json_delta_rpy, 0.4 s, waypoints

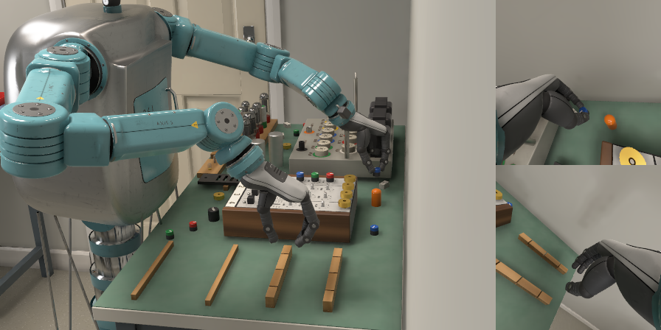R 486 -330 133, -1 0 -100, 100 0 -1, 30, tips 15 24 124, 24 69 126, 6 69 125. L 610 148 77, 16 -20 -97, -79 -62 0, 3, tips 16 -34 124, 16 -61 125, 6 -44 63. Base. Camera 675 -1302 643, -23 90 -36, 97 23 -6

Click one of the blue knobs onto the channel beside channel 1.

{"right": {"position": {"x": 0.1, "y": -0.4, "z": -0.3}, "thumb": {"thumb_x": 0.2, "thumb_y": 0.1, "thumb_z": 0.0}, "index": {"index_x": 0.0, "index_y": 0.6, "index_z": 0.0}, "middle": {"middle_x": 0.2, "middle_y": -0.1, "middle_z": -0.2}}, "left": {"position": {"x": -26.1, "y": -20.3, "z": 38.0}, "rotation": {"roll": -0.1, "pitch": 0.1, "yaw": -30.6}, "grip": 0.00, "thumb": {"thumb_x": 1.1, "thumb_y": -9.8, "thumb_z": -3.1}, "index": {"index_x": 1.2, "index_y": 10.4, "index_z": -3.4}, "middle": {"middle_x": -0.1, "middle_y": 0.0, "middle_z": -0.2}}, "base": {"forward": 0.0, "left": -0.1, "turn_left": 0.0}}
